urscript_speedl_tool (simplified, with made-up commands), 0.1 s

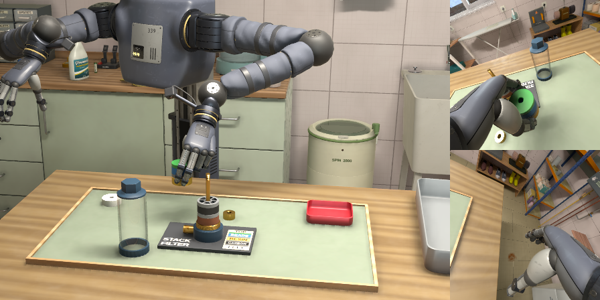R -509 452 1604, 0 100 0, -58 0 -81, 96, tips 15 -12 123, 21 106 124, 4 106 125, -13 107 122, -28 104 102. L -103 571 1465, -32 94 -9, -5 8 100, 42, tips 15 -18 124, 24 -74 125, 7 -75 125, -10 -42 56, -22 -42 51. Base. Camera 693, 0 33 95, 100 0 0

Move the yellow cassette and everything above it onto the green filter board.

right: speedl(in_tool([0.000, 0.000, 0.000, 0.00, 0.00, 0.00]), a=5)
right: rq_move(0)
right: set_thumb([0.000, 0.000, 0.000])
right: set_index([0.000, 0.000, 0.000])
right: set_middle([0.000, 0.000, 0.000])
right: set_ring([0.000, 0.000, 0.000])
right: set_little([0.000, 0.000, 0.000])
left: speedl(in_tool([-0.032, 0.076, 0.197, -0.03, -0.03, 0.10]), a=5)
left: rq_move(183)
left: set_thumb([0.000, 0.000, 0.000])
left: set_index([0.000, 0.000, 0.000])
left: set_middle([0.000, 0.000, 0.000])
left: set_ring([0.000, 0.000, 0.000])
left: set_little([0.000, 0.000, 0.000])
set_base([0.000, 0.000, 0.00])
